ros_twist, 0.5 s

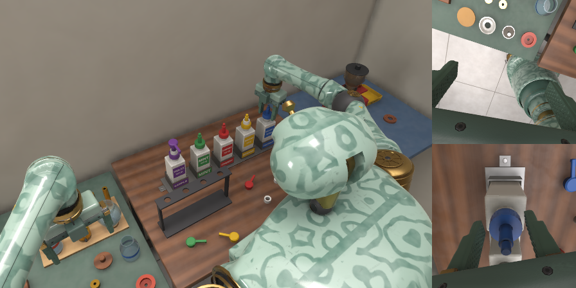R 593 -435 162, 0 1 -100, -99 -12 0, 50. L 388 339 329, 0 0 -100, -1 -100 0, 110. Base. Camera -65 345 993, 55 -44 -71, -61 -79 2

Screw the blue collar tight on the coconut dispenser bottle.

right_twist: {linear: {x: -0.001, y: 0.000, z: 0.005}, angular: {x: -0.01, y: -0.02, z: 2.21}}
right_gripper: {position: 0.051}
left_twist: {linear: {x: 0.000, y: 0.000, z: 0.000}, angular: {x: 0.00, y: 0.00, z: 0.00}}
left_gripper: {position: 0.110}
cmd_vel: {linear: {x: 0.000, y: 0.000}, angular: {z: 0.000}}
